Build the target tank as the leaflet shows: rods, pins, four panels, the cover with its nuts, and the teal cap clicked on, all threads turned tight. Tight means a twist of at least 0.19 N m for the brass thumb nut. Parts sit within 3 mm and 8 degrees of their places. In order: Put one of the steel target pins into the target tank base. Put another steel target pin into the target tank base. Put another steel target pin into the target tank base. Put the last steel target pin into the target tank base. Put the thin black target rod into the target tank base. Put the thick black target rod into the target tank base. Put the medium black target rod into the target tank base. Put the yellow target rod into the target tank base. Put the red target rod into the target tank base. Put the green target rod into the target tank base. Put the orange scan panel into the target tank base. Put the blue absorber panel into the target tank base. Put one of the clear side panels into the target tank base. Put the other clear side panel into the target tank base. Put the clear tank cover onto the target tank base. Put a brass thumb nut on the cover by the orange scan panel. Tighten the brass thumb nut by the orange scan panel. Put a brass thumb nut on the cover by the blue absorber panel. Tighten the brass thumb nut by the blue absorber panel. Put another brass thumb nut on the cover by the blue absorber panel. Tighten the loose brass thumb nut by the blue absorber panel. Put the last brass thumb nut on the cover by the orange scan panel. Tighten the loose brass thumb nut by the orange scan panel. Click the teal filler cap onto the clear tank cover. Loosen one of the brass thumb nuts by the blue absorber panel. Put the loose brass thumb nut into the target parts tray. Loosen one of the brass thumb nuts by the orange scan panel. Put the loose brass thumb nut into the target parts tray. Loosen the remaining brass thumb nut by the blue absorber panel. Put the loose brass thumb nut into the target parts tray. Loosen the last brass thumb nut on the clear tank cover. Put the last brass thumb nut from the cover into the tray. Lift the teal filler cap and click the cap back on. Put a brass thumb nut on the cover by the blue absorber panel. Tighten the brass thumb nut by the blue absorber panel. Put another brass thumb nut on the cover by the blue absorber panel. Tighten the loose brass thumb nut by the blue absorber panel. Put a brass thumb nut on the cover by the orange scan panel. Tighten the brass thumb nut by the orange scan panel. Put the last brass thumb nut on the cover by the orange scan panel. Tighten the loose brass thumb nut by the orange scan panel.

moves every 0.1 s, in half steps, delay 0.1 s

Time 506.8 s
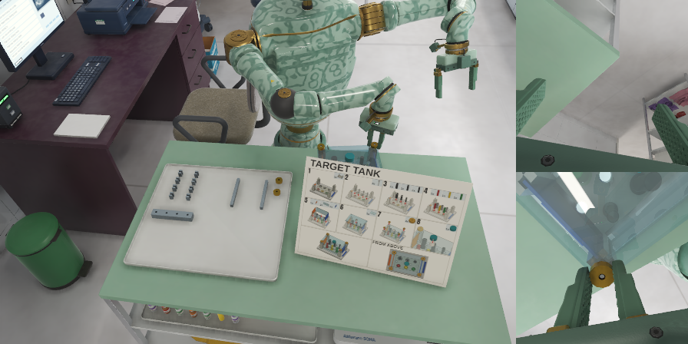C547 R577741495498600499408499540022e506690495 L644710520510592463596500528110e664675607

R499498502498390499500
R499498502498390499500
R499498502501390498500
R499498502501390498500
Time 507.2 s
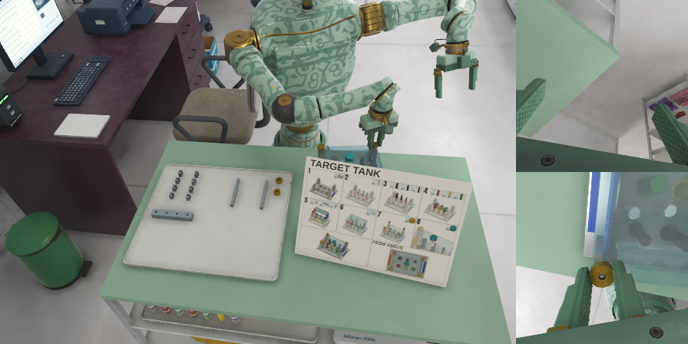C547 R577741495498600499409498459022e506696496 L644710520510592463596500528110e664675607

R499498502500388500500
R499498502500390500500e507534514
R499498502501390498500
R499498502501400498500e502512505
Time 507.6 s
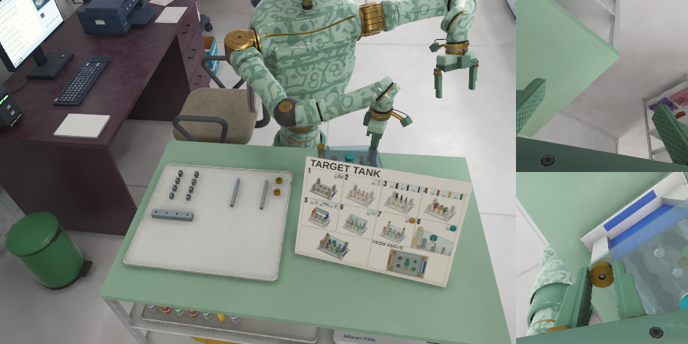C547 R578741495498600499469499405022e508702498 L644710520510592463596500528110e664675607

R499498502501408498500
R499500502500424500500
R499500502500442500500
R499500502500468500500
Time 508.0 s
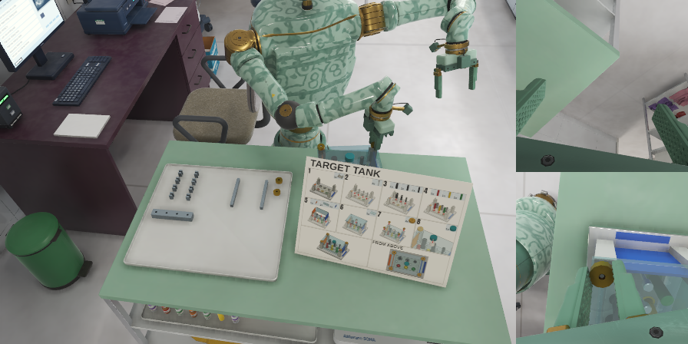C547 R578741495499600500535500406022e509705500 L644710520510592463596500528110e664675607

R499500502500490500500
hold
hold
R499500502500500500514
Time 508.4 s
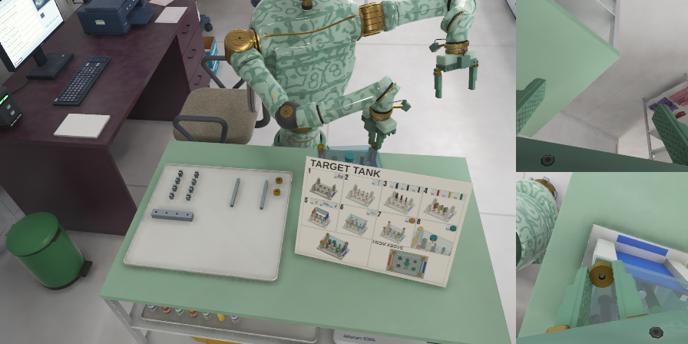C547 R578741495499600500548500413022e509706501 L644710520511592463596500528110e664675607

hold
hold
hold
R498498499500524500500
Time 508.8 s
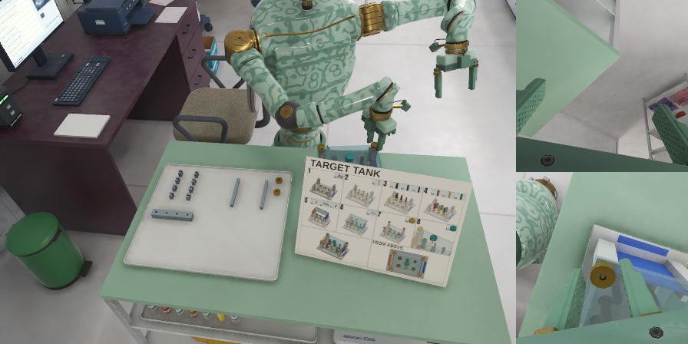C547 R578741496499600500549500413036e509706501 L644710520511592463596500528110e664675607

R498498499500568500500
R500498500500600500500
R499498502500610500500
R499498502500612500500
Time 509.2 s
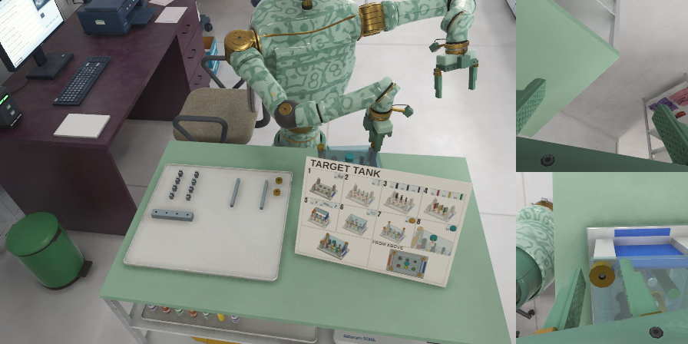C547 R578741495499600499508500400036e508702499 L644710520511592463596500528110e664675607

R499498502500610500500e495476491
R500498500500612500500
R500498500500610500500
R499500502500610500500
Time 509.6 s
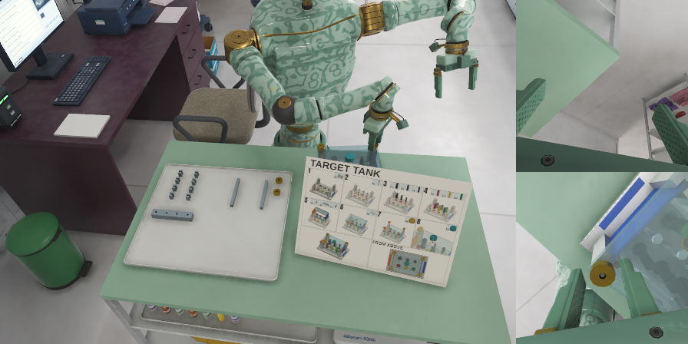C547 R577741495499600499431498428036e507696496 L644710520511592462596500528110e663675607

R499500502501612498500
R499498502503610499500
R499498502502610501500
R500498500500610500500
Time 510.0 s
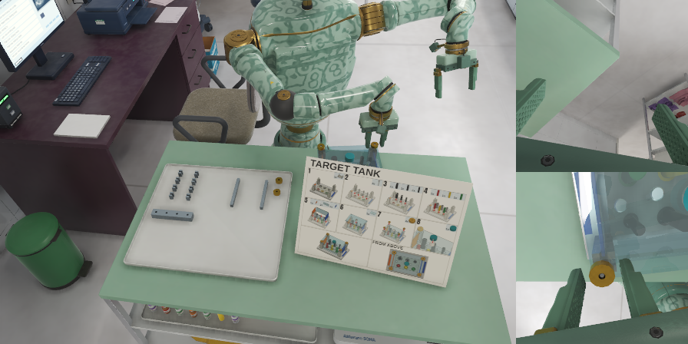C547 R577741495499600500400499503036e505690495 L644710520511592463596500528110e664675607

R501498503500612500500
R499498502502610501500
R499498502502610501500
R500498500500610500500
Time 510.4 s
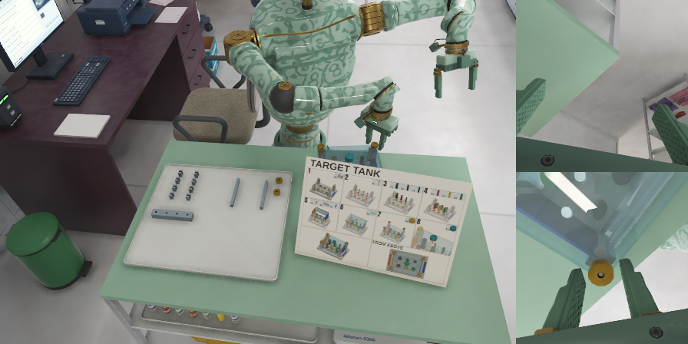C547 R577741495499600499435500576036e506682494 L644710520511592463596500528110e664675607

R501498503500610500500
R501498503502610501500
R499500502502612501500
R498500499500610500500
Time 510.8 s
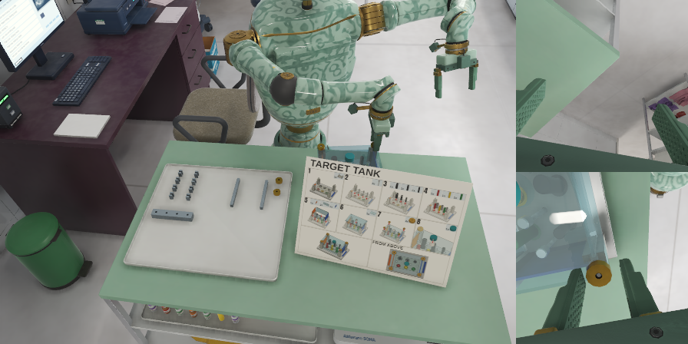C547 R578741496499600499512501599036e507675495 L644710520511592463596500528110e664675607

R500498500500612500500
R499498502500608500500
R499498502500604500500
R499498502500596500500
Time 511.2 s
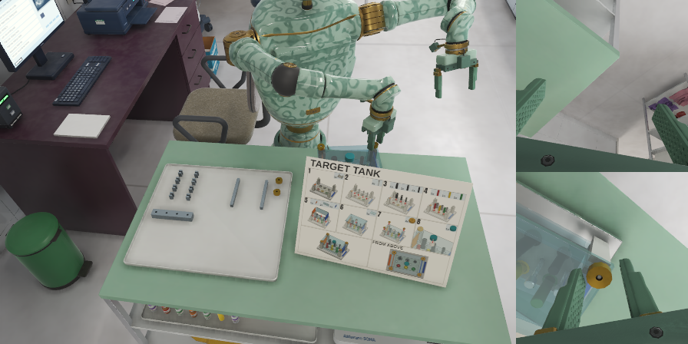C547 R578741495498600499581502558036e508668496 L644710520511592463596500528110e664675607

R499500502501584498500
R500500500501566498500
R500498500500548500500
R499498502500530500500
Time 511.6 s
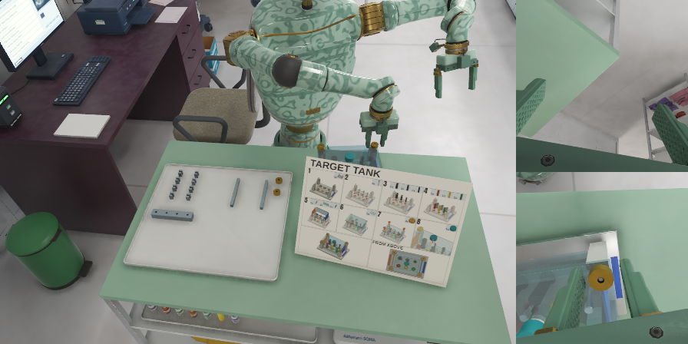C547 R578741495499600499600501499036e509663498 L644710520511592463596500528110e664675607

hold
hold
hold
R500500500500500500464
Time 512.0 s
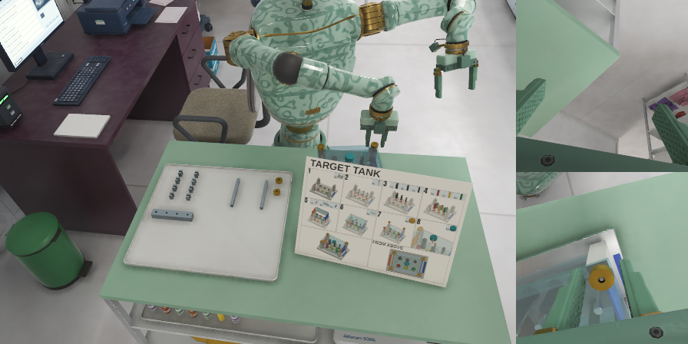C547 R577741495499600499599501486036e509662499 L644710520511592463596500528110e664675607

hold
hold
hold
R502498501500488500500
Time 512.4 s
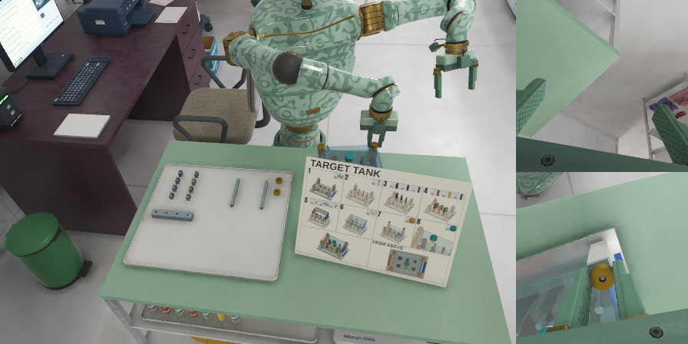C547 R577741495499600499599501486023e509662499 L643710520511592462596500528110e663675607

R500498500500466500500
R501498498500450500500
R499498497500446500500
R499498497500434500500
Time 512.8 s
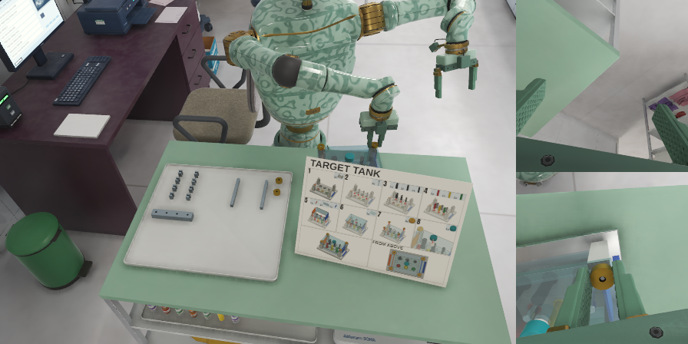C547 R577741495499600499600502507022e509664498 L644710520511592462596500528110e663675607

R502498496501412498500
R502498496501396498500
R502498496499392497500
R503498499499390497500
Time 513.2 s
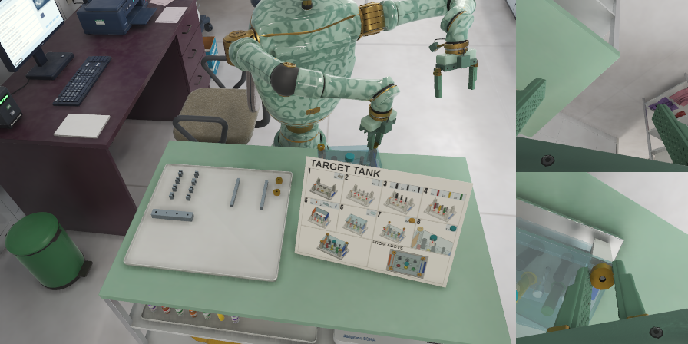C547 R577741495498600500578501563022e507670496 L643710520511592462596500528110e663675607

R503498499499392497500
R503498499499390497500
R504498500499390497500
R504498502498392499500
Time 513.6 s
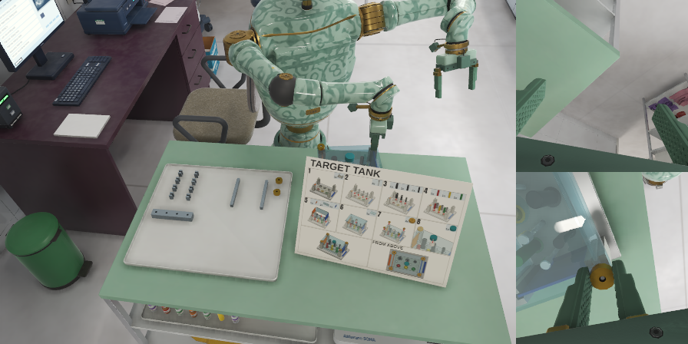C547 R577741495498600500508501600022e506677494 L644710520511592463596500528110e663675607

R504498502499392497500
R504498502501390498500
R503498503501390498500
R503498503501390498500
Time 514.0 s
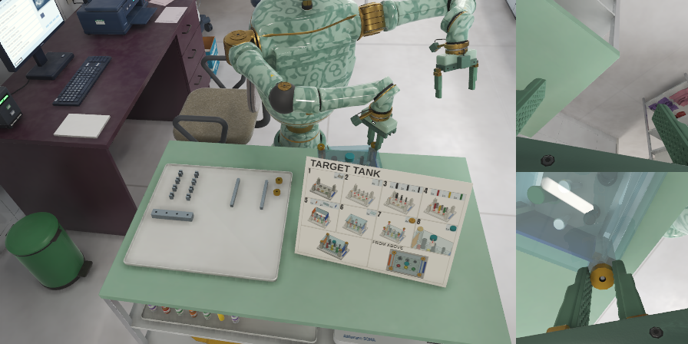C547 R577741495498600499434499575022e505684494 L644710520511592463596500528110e664675607

R502498505501390498500
R502498505499390497500
R502498505501392498500
R499498506501392498500
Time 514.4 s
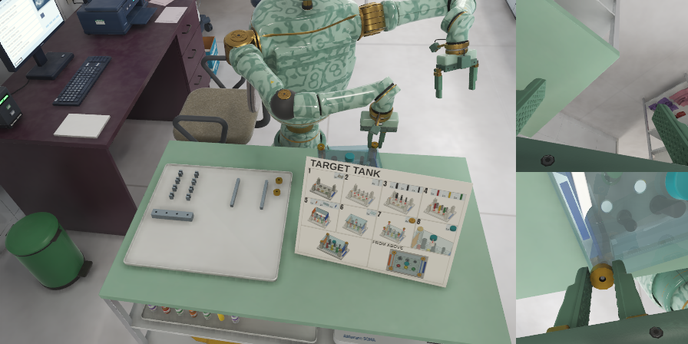C547 R577741495498600499400499504022e506690495 L644710520510592463596500528110e664675607

R499498506501392498500
R498498506500390500500
R498498506500390500500
R498498506500390500500
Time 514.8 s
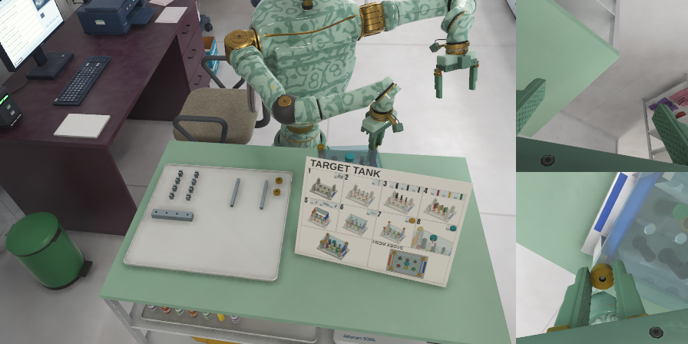C547 R578741495499600499427499431022e507696496 L644710520510592463596500528110e664675607

R496498505500390500500
R497498503500396500500
R495498502500406500500
R495498502500430500500
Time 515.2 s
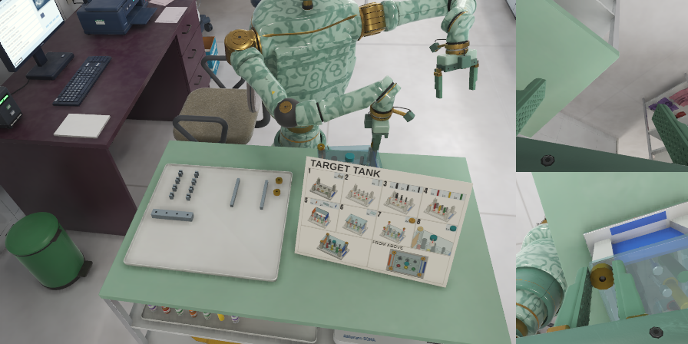C547 R578741495499600499499499400022e508702499 L644710520510592463596501528110e664675607

R496498500500464500500
hold
hold
hold
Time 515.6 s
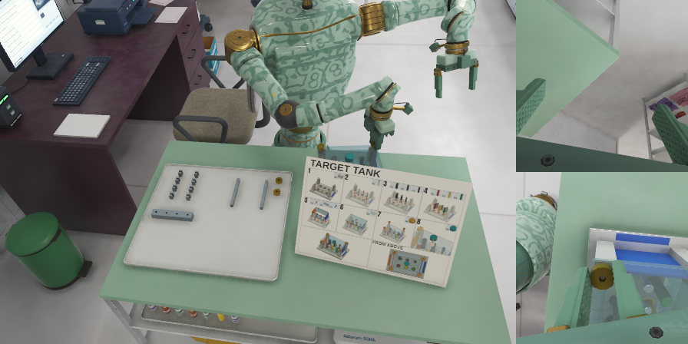C547 R578741496499600500530500405022e508704500 L644710520510592463596500528110e663675607

R496498500500478500500
R496498500500458500500
R496498500500468500500
hold
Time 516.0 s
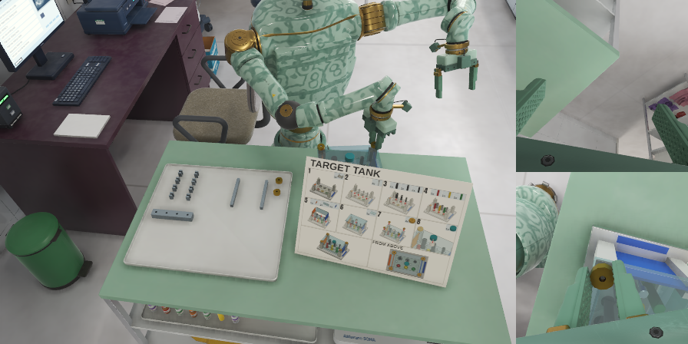C547 R578741496499600500547500411022e509705500 L644710520510592463596500528110e663675607

hold
R496498498499498502514
hold
hold
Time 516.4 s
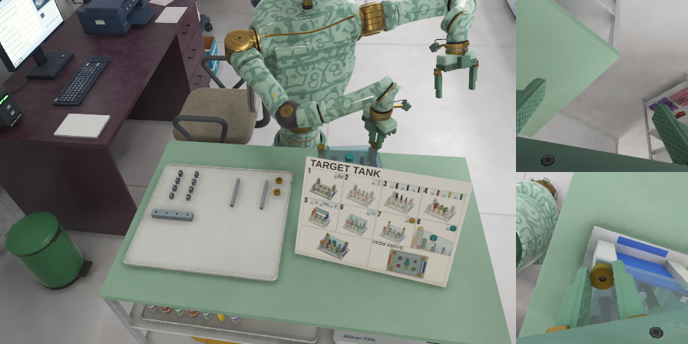C547 R578741495499600500549500413035e509705500 L644710520510592462596500528110e664675607

R497500501500500500500
R499500502500508500500
R500498500500546500500e497496497
R500498500500588500500
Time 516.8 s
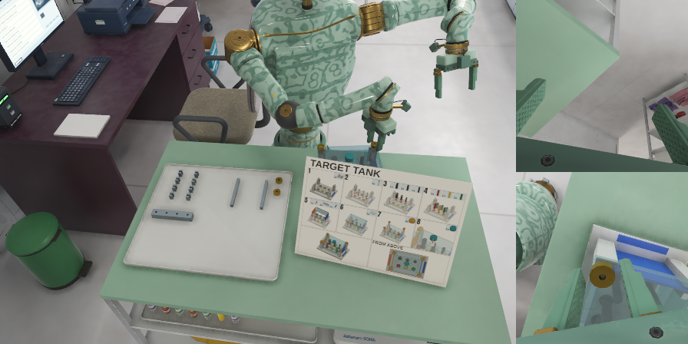C547 R578741496499600500543500410036e509705500 L644710520510592463596500528110e663675607

R499500502500608500500
R499498502500610500500
R500498500500610500500
R500498500500610500500
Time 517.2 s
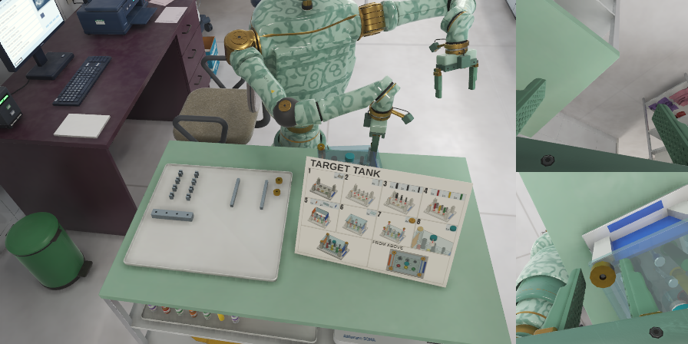C547 R578741495499600499466499406036e507700498 L644710520511592462596500528110e664675607

R499498502500610500500
R499498502500610500500
R499498502502612501500e496476494
R499498502503610499500
